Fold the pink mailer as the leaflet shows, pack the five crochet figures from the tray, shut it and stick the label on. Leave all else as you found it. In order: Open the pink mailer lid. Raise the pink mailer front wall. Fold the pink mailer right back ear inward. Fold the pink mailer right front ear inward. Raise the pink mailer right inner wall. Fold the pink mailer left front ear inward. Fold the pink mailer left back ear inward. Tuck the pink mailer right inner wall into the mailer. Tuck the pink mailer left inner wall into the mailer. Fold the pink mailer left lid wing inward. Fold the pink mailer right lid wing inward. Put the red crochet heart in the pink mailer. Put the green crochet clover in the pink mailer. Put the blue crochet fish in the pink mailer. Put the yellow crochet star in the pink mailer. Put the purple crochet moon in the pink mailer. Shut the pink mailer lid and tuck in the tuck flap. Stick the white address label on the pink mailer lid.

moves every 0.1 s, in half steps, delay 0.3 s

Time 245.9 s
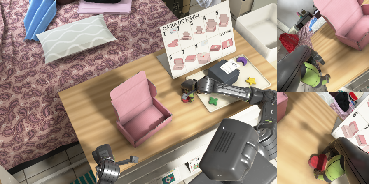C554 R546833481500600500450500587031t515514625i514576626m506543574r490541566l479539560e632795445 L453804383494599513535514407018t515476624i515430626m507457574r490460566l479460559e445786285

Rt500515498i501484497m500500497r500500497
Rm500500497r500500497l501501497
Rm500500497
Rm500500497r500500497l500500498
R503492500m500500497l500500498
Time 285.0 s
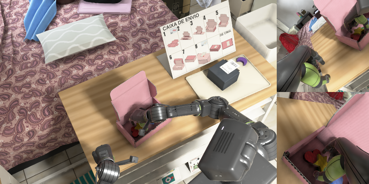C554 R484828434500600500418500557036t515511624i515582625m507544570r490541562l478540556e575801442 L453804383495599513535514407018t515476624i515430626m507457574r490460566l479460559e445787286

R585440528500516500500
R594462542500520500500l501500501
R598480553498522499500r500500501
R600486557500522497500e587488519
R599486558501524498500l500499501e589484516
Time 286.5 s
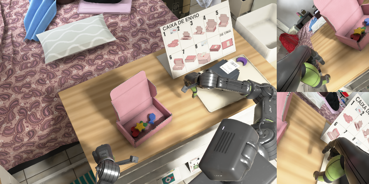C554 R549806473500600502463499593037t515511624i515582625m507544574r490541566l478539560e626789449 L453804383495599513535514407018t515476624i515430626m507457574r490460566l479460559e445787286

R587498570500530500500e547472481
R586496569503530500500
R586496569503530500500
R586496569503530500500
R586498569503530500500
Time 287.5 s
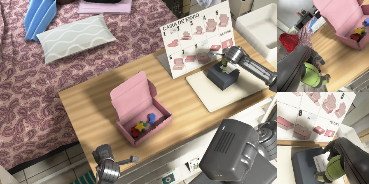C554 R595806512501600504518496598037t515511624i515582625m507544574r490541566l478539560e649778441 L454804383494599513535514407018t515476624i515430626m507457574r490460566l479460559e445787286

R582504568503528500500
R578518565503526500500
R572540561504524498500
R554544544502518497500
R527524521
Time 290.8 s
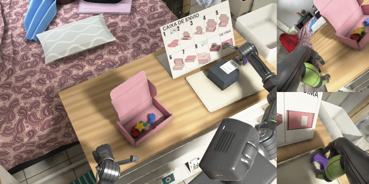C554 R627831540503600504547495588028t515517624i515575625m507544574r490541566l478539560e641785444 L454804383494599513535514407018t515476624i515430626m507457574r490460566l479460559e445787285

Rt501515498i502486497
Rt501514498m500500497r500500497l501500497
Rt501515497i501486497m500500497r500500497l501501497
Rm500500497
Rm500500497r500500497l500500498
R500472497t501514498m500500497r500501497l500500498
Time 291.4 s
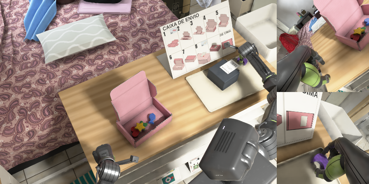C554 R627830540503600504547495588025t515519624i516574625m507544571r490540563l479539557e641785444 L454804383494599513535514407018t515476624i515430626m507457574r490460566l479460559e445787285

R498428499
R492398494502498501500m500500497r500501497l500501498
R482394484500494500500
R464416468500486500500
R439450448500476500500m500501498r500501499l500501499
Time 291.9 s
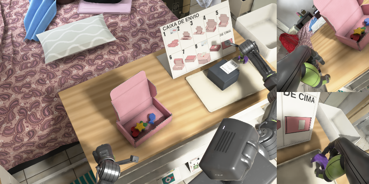C554 R627824541503600504547495588025t515519624i515574625m507544566r490541559l479540553e641783445 L454804383494599513535514407018t515476624i515430626m507457574r490460566l479460559e445787285

R424480431500470500500
R418494427499468502500
R417498428499468502500e529482482
R417500428499468502500
R415500427499468502500
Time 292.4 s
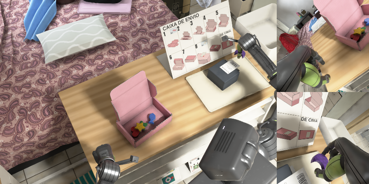C554 R617806532503600506535494593026t515519624i515574625m507545563r490542557l478541551e647778442 L454804383494599513535514407018t515476624i515430626m507457574r490460566l479460559e445787285

R415502427499466502500
R415500430499466502500
R415500430497468500500
R415500427497468500500
R415500427499466502500
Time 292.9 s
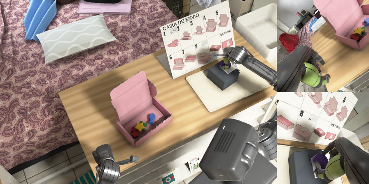C554 R593807511501600506503494600026t515519624i515574625m507545563r490542557l478541551e652775439 L454804383494599513535514407018t515476624i515430626m507457574r490460566l479460559e445787285

R417498428499466502500
R415498430499468502500
R415498430499468502500
R417498428500468500500e453526522
R417500428500468500500e447524523
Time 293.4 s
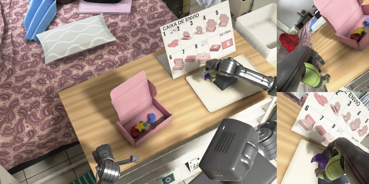C554 R571807491499600505472494596026t515519624i515574625m507545563r490542557l478541551e648780441 L454804383494599513535514407018t515476624i515430626m507457574r490460566l479460559e445787285

R417500428500468500500
R417500428500466500500
R417498428499466502500
R417498428499468502500
R415500430500470500500
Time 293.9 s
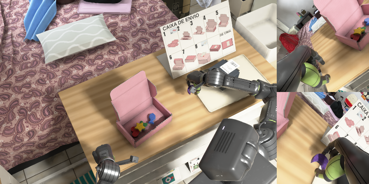C554 R548808472498600505446495584026t515519624i515574625m507545563r490542557l478541551e634787447 L453804383494599513535514407018t515476624i515430626m507457574r490460566l479460559e445787286

R412502434500472500500
R410506440499476502500
R407510446499478502500
R407512451500480500500
R418530469500484500500t500515497i502486498r499501499l500501500e430510492
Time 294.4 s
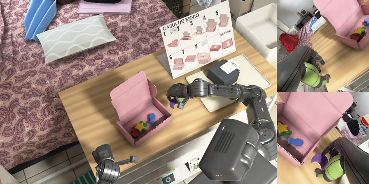C554 R525808454496600504424495564026t515519624i515574625m507545563r490542557l478541551e612794451 L453804383494599513535514407018t515476624i515430626m507457574r490460566l479460559e445787286

R438560498502490501500
R464574518
R486568522
R499544517
R503520510
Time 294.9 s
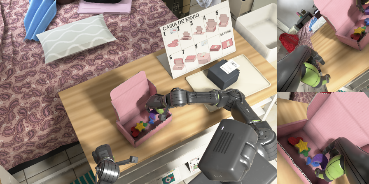C554 R502816445497600503414496551026t515519624i515574625m507545563r490543556l478542551e592798449 L453804383495599513535514407018t515476624i515430626m507457574r490460566l479460559e445787286

R503504502
hold
hold
Rt502513497
Rt501506499i501493499
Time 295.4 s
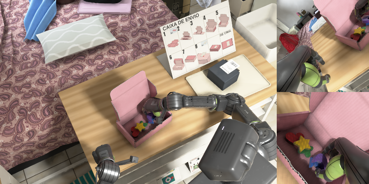C554 R499826448496600503414495551026t514519624i515574625m507545563r489543556l478542551e594803447 L453804383495599513535514407018t515476624i515430626m507457574r490460566l479460559e445787285

Rt500499500i500501500
Rt499498500i500503500
Rt500496500i500504500
Rt500494500i500506500m500499503r500499502l500499502
Rt500495500m500499506r500499504l500499503
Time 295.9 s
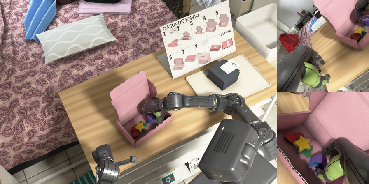C554 R499826448496600503414495551026t515518624i515574626m507545563r489543556l478542551e594803447 L453804383495599513535514407018t515476624i515430626m507457574r490460566l479460559e445787285

Rt500498500i500503500r500498507l501498505
Rm500500506l501499503
R503486500m500500506r500500503l501498504
R503472500r500500502
R501472498r500500502l501499503
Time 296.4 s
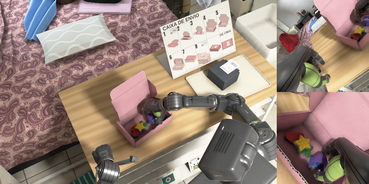C554 R499827448496600503414495551035t514512624i515581626m507544567r490542559l478541553e594803447 L453804383495599513535514407018t515476624i515430626m507457574r490460566l479460559e445787285

R501486498
Rr500500502
hold
Rm500500501
hold
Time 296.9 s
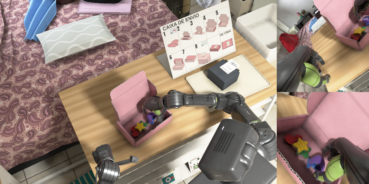C554 R499822448496600503414495551035t515512624i515582626m507544574r490541565l479539559e593801448 L453804383495599513535514407018t515476624i515430626m507457574r490460566l479460559e445787285

Rr500499500
R504500501
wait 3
R503492500 L503492500
R503478500e499478502 L503478500e499482502
R503462500e499462502 L503462500e500464500
R502448501e499452502 L503448500e499456502
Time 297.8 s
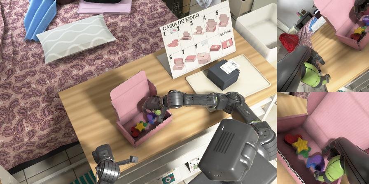C554 R500823448496600503414495551035t515512624i515582626m507544575r490540566l479539559e593801448 L453804383495599513535514407018t515476624i515430626m507457574r490460566l479460559e445787285

R503448500e496454502 L503448500e499458504
R503452500e497456500 L503452500e499460504
R501458498e498460499 L503458500e500460500
R501462498e501460498 L503462500e501460498
R503474500e502466497 L503472500e502464494
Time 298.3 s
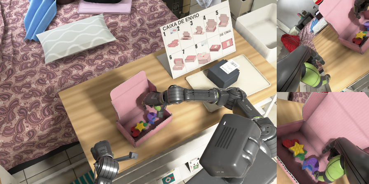C554 R500813448496600503414495551035t515512624i515582626m507544575r490540566l479539559e593792448 L453794383494599513535514407018t515476624i515430626m507457574r490460566l479460559e444778286

hold
R503498500
hold
L501496498
hold
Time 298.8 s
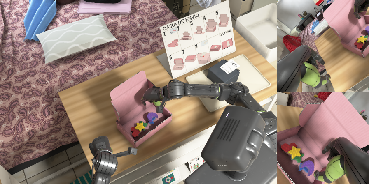C554 R500805448496600503414495551035t515512624i515582626m507544575r490540566l479539559e594783448 L453786383494599513535514407018t515476624i515430626m507457574r490460566l479460559e445769285

R506482499498504499500t501502500i500498500 Lt500499500i500501500
R513444500497514498500t501514499i501487499m500500498r500501499l500500499
R517410501495520496500t500503500i500497500m499500500r501500500l500501500 L514504508502498501500
R518398503496522495500t501517498i501484498m500500498r500500498l500501499 L538524532508496503500
R513398510498522496500t499495500i499504500m500500501r500500501l500500501 L561542552511496506500
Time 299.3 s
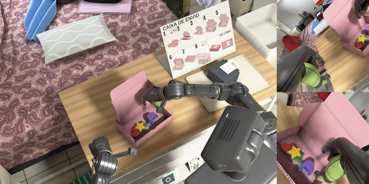C554 R500804448496600502415496552035t515513624i515581626m507544575r490540566l479539559e593783448 L453787383495599513535514407018t515476624i515430626m507457574r490460566l479460559e445769285

R505400519498518496500t500495501 L569548561512496507500
R498402532498514499500r500500501 L569546561515494507500
R488408539500512500500e470430510 L569546558515494507500
R478426549500510500500t500499500e475422509 L569546558515494507500
R461452564500506500500e473436502 L569548558512494507500
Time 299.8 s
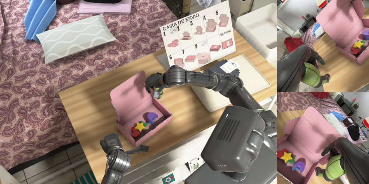C554 R503779451500600500426500567024t515520624i515574625m506544574r490540566l479539559e584770452 L463794393491598519537521410016t515475624i515431626m507457574r490460566l479460559e446780297

R448478574 L568548560512494507500
R443496577502502501500 L568548560515494507500
R450504565 L556540548514496505500
R473502535 L532518524508498503500
hold
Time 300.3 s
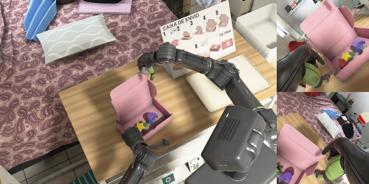C554 R496763464500600499431501573029t515516625i515577625m506544574r490540566l478539560e576754452 L479806408485594530540533415016t515475624i515431626m507457574r490460566l479460559e458799315

hold
L500498497
hold
hold
R500500500 L500498500
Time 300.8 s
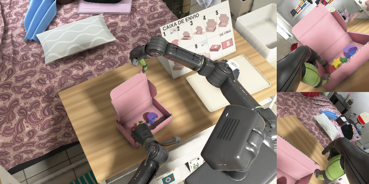C554 R487763474500600500432500573029t515516624i515577625m506544574r490540566l478539560e571751450 L489813416481591536541541419016t515475624i515431626m507457574r490460566l479460559e465806321

R500498497 L500498500
hold
hold
R501498498
Rt500504500i500497500 Lt500497500i500503500
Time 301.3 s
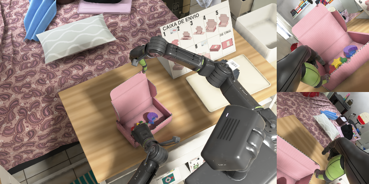C554 R487764475500600500432500573029t515516624i515577625m506544574r490540566l478539560e570751450 L488813417481591536541541419016t515475624i515431626m507457574r490460566l479460559e465806321

R500510500t500506500i500493500 L501510498t500495499i500507498r500500499
R499524502t501513498i502488498m500500498r500500499l500500499 L501524498t500498500i500503500r500499500e500502490
R502532501t500505500i500495500m500499500r500501500l501500500 L502534497r500499500e501504486
R504532498t500503500i500497500m500500501r500500501 L502534497r500500501
R504534495t499501501m500500501r500500501 L502534497
R505532494t500501500 L502532497
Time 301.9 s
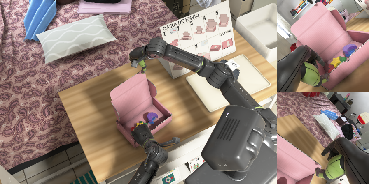C554 R487766475500600500432500573020t515522624i515571625m506544574r490540566l478539560e571753450 L488815417481591536542541419010t515472624i515436625m507457574r490460566l479460559e465806320

R504522495t501514497i502486497m500500498r500500498l500500499 L502522497
Rt500501500i500500501m499500500r500500499l499500500 L501508498
Rt500508498i500495499m500500499l500500499
Rt499494501i498505501m500500501r500500501l500500501
hold
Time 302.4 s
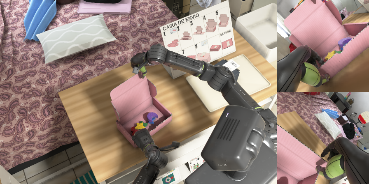C554 R487775474500600500432500573011t515529624i516565624m506543574r490540566l479539560e573759451 L488824416481591536541541418012t515473624i515434626m507457574r490460567l479460559e467808316

hold
R502496497t500498501 L501496498
L502496497
R504496498
hold
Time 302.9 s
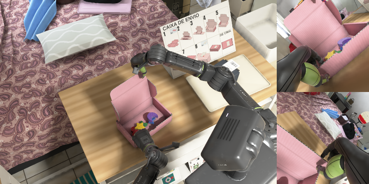C554 R487775474500600500432500573011t515529624i515565625m506543574r490540566l479539560e573759451 L488825416481591536541541418012t515473624i515434626m507457574r490460567l479460559e467808316

hold
hold
Rt500506500i500497501 Lt500495500i500507500
hold
Rt500506500i500496500 Lt500495500i501507500
Rt500505500i501493500 Lt500496500i501507500
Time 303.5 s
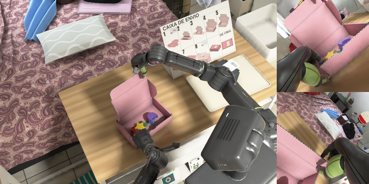C554 R487775474500600500432500573012t515528625i515565625m506543574r490540566l479539560e573759451 L489824416481591536541541419012t515473624i515434626m507457574r490460567l479460559e467808316

Rt500505500 Lt500496500i501507500
Rt500505500i501494500 Lt500496500i501507499
Rt500505500i501493500 Lt500495500i500503499
Rt500505500i501494500 Lt500499500i500504499
Rt500504499i500496499l500500499 Lt500493497i501509497m500500499r500500498
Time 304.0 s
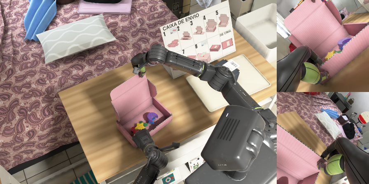C554 R487775474500600500432500573000t515537625i516558626m506543574r490540566l479539560e573759451 L489824416481591536541541419000t515465624i516445626m507457574r490460567l479460559e467808316

Rt501510496i502490496m500500498r500500498l500500498 Lt501487495i503516494m500500497r500500497l500500497
Rt502517493i503486493m500500497r500500497l501500497 Lt502483493i504519492l501500497
R501498498t502520491i503486493m500500497r500500497 Li503517493m500500497r500500497
Rt502522492i502485493m500500497r500500497l501501497 L503496500t501483494m500500497r500500497l501499498
Ri501482493m500500497r500500497 Lm500500497r500500497l500500498
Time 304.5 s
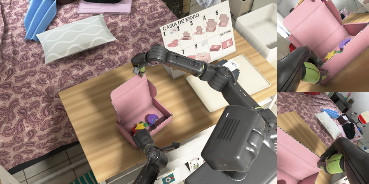C554 R487775474500600500432500573000t515538625i517551626m506543573r490540565l478539559e573759451 L489824416481591536541540418000t516464624i517449625m507457572r490460564l478460558e467808316

Rt500518494m500500497r500500497l501500498 Lt501484494m500500497r500500497l500500498
Ri501480492m500500497r500500497l500500498 Lm500500497r500500497l500500498
hold
R506498492505500504500t503518493m500500497r500501497l500500498 Lt500483494m500500497r500499497l500499498
R519498479516500512500
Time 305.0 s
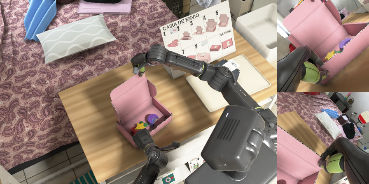C554 R487775474500600500432500573000t515541625i516553626m506544568r490540561l479540555e573759451 L489824416482592536542540418000t516464624i517450625m507456568r490460560l479460554e467808316

R527500468524500521500m500500497l500501498
R532502464526500525500 Li502515493m500499498r499499499l500499499
R531506466528500526500m500501498r499501499
R525512471528500526500
R521518476526500525500m500501499l500501499 Li497515493m500499500r500498499
